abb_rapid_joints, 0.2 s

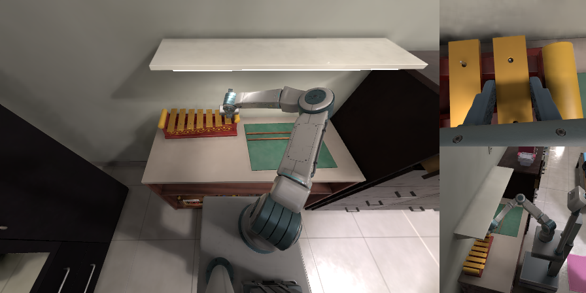R joints 33 69 68 101 76 -53 74, 688 104 125, 51 2 -86, 5 -100 0, 39. Torso joints 536. Base. Camera -4 150 776, 57 0 -82, 1 -100 0
MoveAbsJ [32.7,68.9,68.1,100.8,76.2,-52.9,74.0], vmax, fine, tool0;
g_MoveTo 39.2;
Set_torso [536.4];
Set_base [0.0,0.0,0.0];

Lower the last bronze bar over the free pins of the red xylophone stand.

MoveAbsJ [32.5,69.4,67.5,101.1,75.0,-52.5,74.9], vmax, fine, tool0;
g_MoveTo 29.3;
